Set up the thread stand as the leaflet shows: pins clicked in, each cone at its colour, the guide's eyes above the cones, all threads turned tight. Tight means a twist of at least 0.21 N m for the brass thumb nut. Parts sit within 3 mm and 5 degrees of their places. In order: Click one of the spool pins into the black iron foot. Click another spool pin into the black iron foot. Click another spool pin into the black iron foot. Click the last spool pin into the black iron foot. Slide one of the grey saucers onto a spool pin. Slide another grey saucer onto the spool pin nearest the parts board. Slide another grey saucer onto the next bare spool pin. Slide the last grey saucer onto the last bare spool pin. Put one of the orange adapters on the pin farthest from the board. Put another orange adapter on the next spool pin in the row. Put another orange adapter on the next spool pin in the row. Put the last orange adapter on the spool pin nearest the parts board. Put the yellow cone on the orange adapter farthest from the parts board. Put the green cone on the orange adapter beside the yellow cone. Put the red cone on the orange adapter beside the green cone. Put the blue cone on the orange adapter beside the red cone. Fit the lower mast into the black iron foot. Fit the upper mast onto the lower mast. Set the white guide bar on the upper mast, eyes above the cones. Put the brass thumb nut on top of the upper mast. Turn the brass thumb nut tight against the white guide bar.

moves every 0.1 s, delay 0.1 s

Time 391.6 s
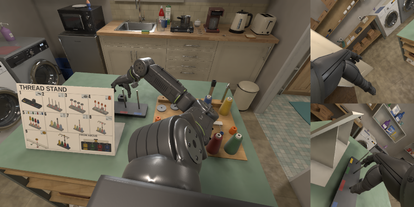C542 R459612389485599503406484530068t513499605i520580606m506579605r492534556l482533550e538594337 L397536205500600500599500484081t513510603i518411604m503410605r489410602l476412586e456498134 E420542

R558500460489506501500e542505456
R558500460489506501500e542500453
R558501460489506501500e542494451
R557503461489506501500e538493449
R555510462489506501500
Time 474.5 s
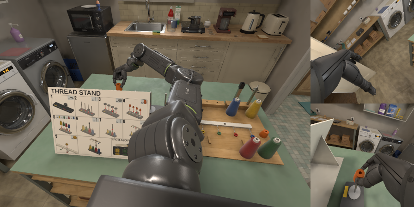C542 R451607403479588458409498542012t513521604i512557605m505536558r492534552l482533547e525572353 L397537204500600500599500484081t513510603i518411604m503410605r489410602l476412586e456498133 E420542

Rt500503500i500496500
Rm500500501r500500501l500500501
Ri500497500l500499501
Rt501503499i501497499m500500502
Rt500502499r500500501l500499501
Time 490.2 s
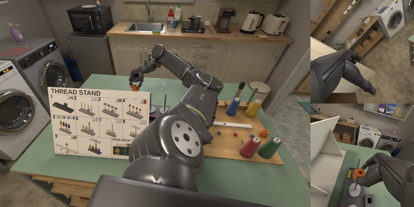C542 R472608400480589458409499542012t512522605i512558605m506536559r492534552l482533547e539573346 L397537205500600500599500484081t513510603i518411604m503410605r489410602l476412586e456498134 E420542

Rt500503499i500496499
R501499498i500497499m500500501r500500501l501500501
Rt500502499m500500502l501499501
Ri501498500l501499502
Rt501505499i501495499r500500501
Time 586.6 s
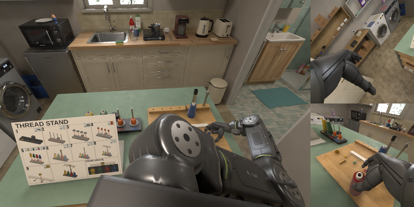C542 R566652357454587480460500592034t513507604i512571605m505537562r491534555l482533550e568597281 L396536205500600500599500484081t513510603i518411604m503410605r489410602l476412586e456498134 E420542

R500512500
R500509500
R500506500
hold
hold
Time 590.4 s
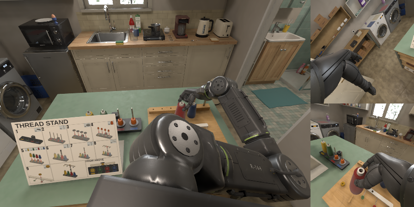C542 R525612372453587483468501595019t512517604i513561605m505537554r492536548l482535544e571592287 L397536205500600500599500484081t513510603i518411604m503410605r489410602l476412586e456498134 E420542

R434499524t501508499i501492498e479518543
R434499524501503500500t500506500i500494499m500499501r499500500
R434499524t500504499i500495499m500499502r500500502l500499501
R434499524500503501500t501506499i501494499m500499503r500499502l500499502
R434499524t501505499i501495499r500499502
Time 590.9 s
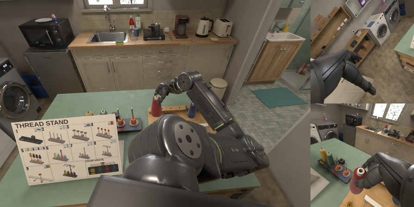C542 R497612382453587486471500596020t512516605i512561605m505537554r492536548l482535543e562598305 L397536205500600500599500484081t513510603i518411604m503410605r489410602l476412586e456498134 E420542

R434500523500503500500t501507499i501494499m500500502r500499502l500499502
R435500523t501510498i501491498m500500501r499500500l501500500
R438502522501502500500t501512498i501489498m500500498r500501499l500500499
R444504520501502500500t501512498i501488498r500501498
R455507516r500501498l500501498
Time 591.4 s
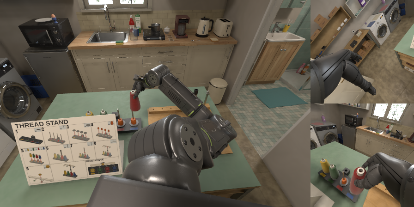C542 R469612392452587486474501597020t512516604i513561605m505537556r491535550l482534545e548599325 L397536205500600500599500484081t513510603i518411604m503410605r489410602l476412586e456498134 E420542

R466508512t501511498i501489498m500501498r500501498
R479508507t501509499i501491498
R488506503t501507499i501493499
Rt500505499i501495499m500499501r500499501l500499501
R499501500t500504499i500496499m500499503r500499502l500499502
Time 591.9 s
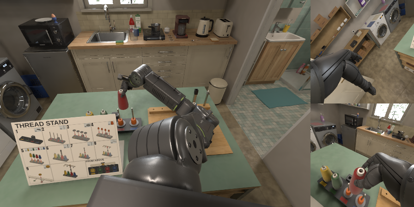C542 R455615397452587487476500597021t513516604i512561605m505538553r492536547l482535543e539598333 L397536205500600500599500484081t513510603i518411604m503410605r489410602l476412586e456498134 E420542

Ri500497500m500499504r500499503l501499503
R501500499t501506499i501495499r500499503
Rt501511499i502490498m500500501r500500501
Ri502489498m500501498r500501498l500501499
Rt501511499i501489498m500500498r500500498l500500498
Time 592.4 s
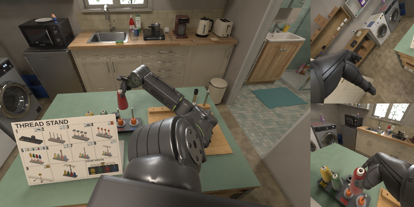C542 R454616397452587488476500597020t512516604i513561605m505537557r492535551l482534546e538598334 L397536205500600500599500484081t513510603i518411604m503410605r489410602l476412586e456498134 E420542

Rt501510498i501490498m500500498r500500498l500500498
Rt501508499i500492499m500500498r500501498l500500498
Rt501506499i501494499m500500499r500501499l500501500
Rt500504499i500495499m500500501r500500501l500500501
Ri500496499m500500503r500499502l500499502
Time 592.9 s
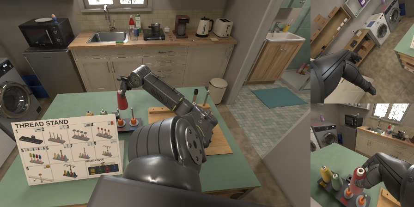C542 R454616397452587488476500597020t512516605i513561606m505537554r492536548l482534544e538598334 L397536205500600500599500484081t513510603i518411604m503410605r489410602l476412586e456498134 E420542

Rt500503500m500500503r500499503l500499502
Rt501506499i501495499m500500503l500499502
R502497497t501510499i501491499m500500501
Rm500500499r500500499l500501499
Rt501510498i501490498m500500497r500500498l501501498
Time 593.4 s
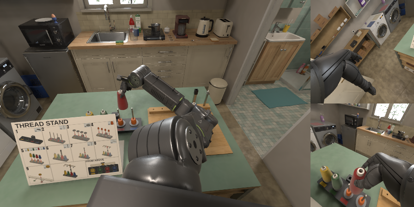C542 R454616397452587488476500597020t512516605i513561605m505537558r492535551l482533546e538598334 L397536205500600500599500484081t513510603i518411604m503410605r489410602l476412586e456498134 E420542

Rt501507499i501492499
Rt501505499i501494499r499501499l500500499
Rt501504499i501496499m500500501
Rm500500502r500500501l500500501
R500499498t500503500i500497500m500500503r500499502l501499502
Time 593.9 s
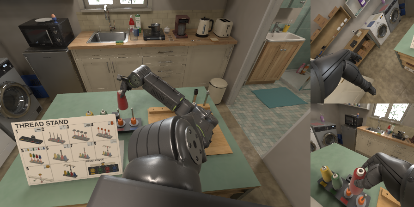C542 R454616397452587488476500597020t513516604i513561606m505537555r491535549l482534544e538598334 L397536205500600500599500484081t513510603i518411604m503410605r489410602l476412586e456498134 E420542

R496500497t500506499i500494499r500499503e500498502
R490501496501500500500t501511498i501490498r500500501l500500501e497498503
R483504495m500500498r500501498l500501499e493500505
R480509494501500501500t501508499i501492499e490503503
R483518494t501507499i501493499l500501498e491506500
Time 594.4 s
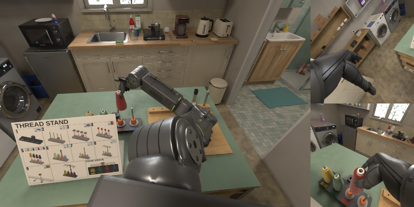C542 R451617396452587488476500597020t512516604i512561605m505537557r492535551l482534546e537598335 L397536205500600500599500484081t513510603i518411604m503410605r489410602l476412586e456498134 E420542

R488525495t500506499i501494499m500500499l500500499e494508496
R495533497t500505500i501495499e496510494
R499536498t500504500i500496499m500500501r500499501l500499501
R501539499m500500502r500499502l501499502
R500538499501500500500
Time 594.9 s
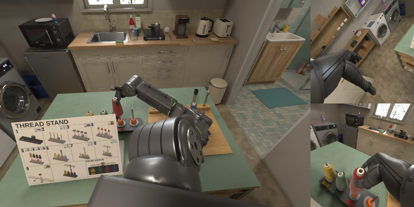C542 R446628395451587488476499597020t512516605i513561605m505537556r492535549l482534545e534601333 L397536205500600500599500484081t513510603i518411604m503410605r489410602l476412586e456498134 E420542

R500536499m500500502
R500532499t501505499r500500501l500500501
R500528499i501495499
R501523499
R501518498t500507499i501493499m500500499r500500499l500500499
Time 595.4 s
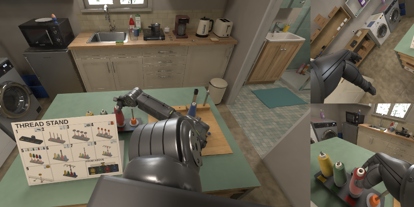C542 R446643395451587489475499597020t512516605i512561605m505537558r492534552l482533547e532606330 L397536205500600500599500484081t513510603i518411604m503410605r489410602l476412586e456498134 E420542

R501513498t501511498i502490498m500500498r500501498l500501498
R501509499t501513498i502488498m500500497r500500498
R501505499t501512498r500500498l501501498
Rt501511498i501489498m500500498r500500498l500501498
Rt501509498i501490498m500500498
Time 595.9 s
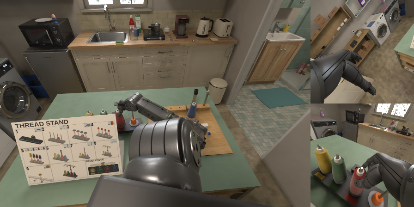C542 R445649395451587489475499597019t512517604i513561605m505537556r492535550l482534545e531608329 L397536205500600500599500484081t513510603i518411604m503410605r489410602l476412586e456498134 E420542

Rt500507499i500492499m500501498r500501499
Rt500506499i500493499m500501500
Rm500500501l501499501
Rt500505499i500495499r500500501
Rt500502500i500498500m500499500l500500501
Rt500499500i500501500m500500499r500500499l500501499
Rt500499500r500500499
Rt500498500i500502500l500500499
Rt500498500i500502500
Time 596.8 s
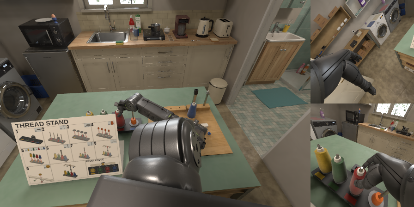C542 R445650395451587489476499597022t512515604i513563606m505537554r492535548l482535543e531608329 L397536205500600500599500484081t513510603i518411604m503410605r489410602l476412586e456498134 E420542

Rt500495500i500506500m500500501r500500501l500500501
Rt500491500i500509500m500499504r500498503l500500502
Rt500493500m500499506r500499505l500499503
Rm500499506l501498505
Rm500500504r500500503
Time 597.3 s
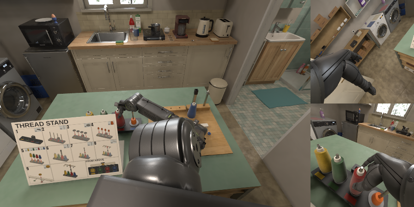C542 R446650395451587489476499597034t512507604i512572606m505536558r492534552l482534546e531608329 L397536205500600500599500484081t513510603i518411604m503410605r489410602l476412586e456498134 E420542

R501497499m500501503
R501495499r500500502l500500502
R501491499m500500501
R501487499
R503481499500501500500r500500501
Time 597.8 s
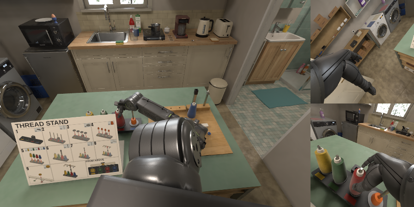C542 R446648395451587489476499597036t512506604i512573606m505537562r492534555l482533550e531608329 L397536205500600500599500484081t513510603i518411604m503410605r489410602l476412586e456498134 E420542

R507479500500502500500e508493503
R518480502500505500500
R531486504500509500500
R546492507500513500500
R558498509500517500500
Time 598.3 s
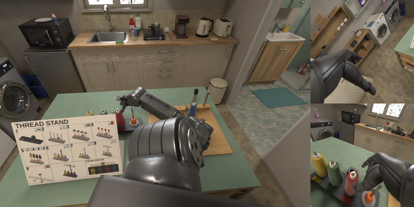C542 R452641396451587492483499598036t512506604i512573606m505536562r492534556l482533550e535606329 L397536205500600500599500484081t513510603i518411604m503410605r489410602l476412586e456498134 E420542

R566502510500519500500
R570504511500520500500
R570505511500520500500e522502473
R570505511500520500500e520500476
R570505511500520500500
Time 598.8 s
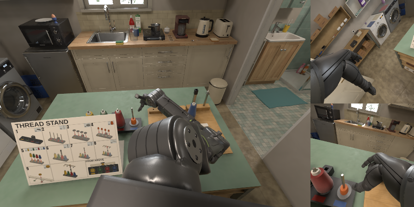C542 R479642402450586506510499600036t512506604i512573606m506536562r492534556l482533550e545608318 L397536205500600500599500484081t513510603i518411604m503410605r489410602l476412586e456498134 E420542

R571505511500520500500
R570505511500520500500
R570505511500521499500
R569505512500521499500
R570505511500521499500e506498492
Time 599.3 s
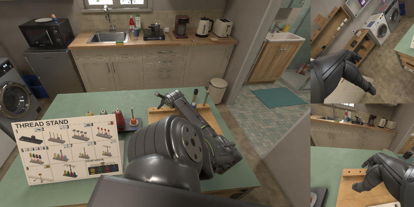C542 R508644408454586519538499593036t512506604i512573606m506536562r492534556l482533550e551608309 L397536205500600500599500484081t513510603i518411604m503410605r489410602l476412586e456498134 E420542

R569505512500520500500e506497495
R570505511500520500500e505496498
R569505512500521500500e502497502
R568505511500521500500
R563505511500519499500
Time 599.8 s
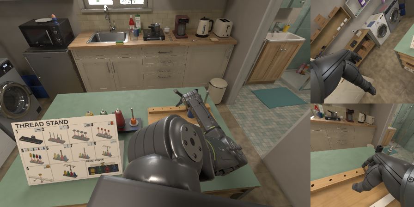C542 R538646414461586532563500578036t512506604i512573606m506536562r492534556l482533550e554606307 L397536205500600500599500484081t513510603i518411604m503410605r489410602l476412586e456498134 E420542

R556504509500517499500
R543503507500513499500
R529502505500509500500
R516501502500505500500
hold
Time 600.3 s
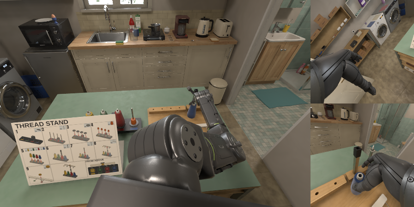C542 R557648418468587538577500564036t512506604i512573606m506536562r492534556l482533550e553605311 L397536205500600500599500484081t513510603i518411604m503410605r489410602l476412586e456498134 E420542

hold
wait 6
R500500500
R499500500
hold
hold
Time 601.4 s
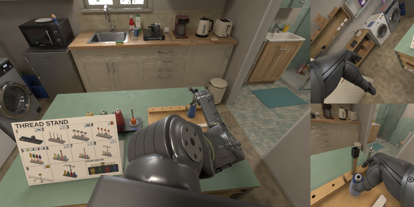C542 R558648419468587539578500563036t512506604i512573606m506536562r492534556l482533550e553605311 L397536205500600500599500484081t513510603i518411604m503410605r489410602l476412586e456498134 E420542

hold
R500501499t500501500i500499500
R500504499t500504500i500498500
R499508499t501511500i501490500m500500498r500500498l500500498
R499511500t500502500i500499500m499500500r499500500l501500500
